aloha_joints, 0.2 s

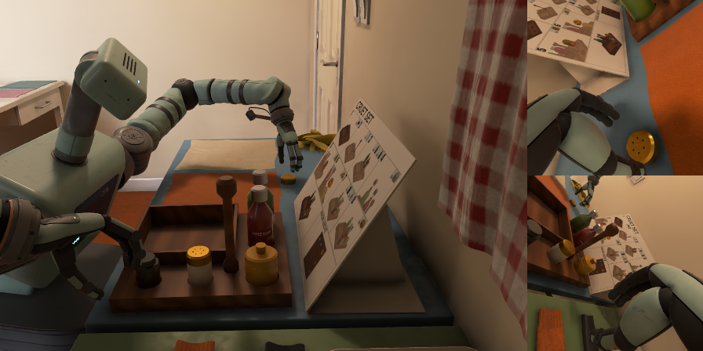R joints 137 142 -80 126 159 -75 -21, 416 -355 173, 38 14 -91, 52 79 33, 40, tips 13 13 104, 18 66 105, 4 65 105. L joints 90 108 -58 101 151 -74 -22, 553 368 55, 0 0 -100, -57 82 0, 58, tips 13 -4 105, 17 -74 106, 4 -74 105. Torso joints 46. Base. Camera 671 -783 482, -15 92 -37, 99 15 -2
[1.564, 1.890, -1.005, 1.755, 2.640, -1.299, -0.376, 0.72, 0.013, -0.004, 0.105, 0.017, -0.074, 0.106, 0.004, -0.074, 0.105, 2.389, 2.481, -1.400, 2.201, 2.783, -1.304, -0.368, 0.50, 0.013, 0.013, 0.104, 0.018, 0.066, 0.105, 0.004, 0.065, 0.105, 0.046, 0.000, 0.000, 0.000]

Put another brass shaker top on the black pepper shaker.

[1.545, 1.894, -1.015, 1.763, 2.635, -1.269, -0.403, 0.72, 0.013, -0.004, 0.105, 0.017, -0.074, 0.106, 0.003, -0.074, 0.105, 2.388, 2.481, -1.400, 2.201, 2.783, -1.304, -0.368, 0.49, 0.013, 0.013, 0.104, 0.018, 0.066, 0.105, 0.004, 0.066, 0.105, 0.046, 0.000, 0.000, 0.000]
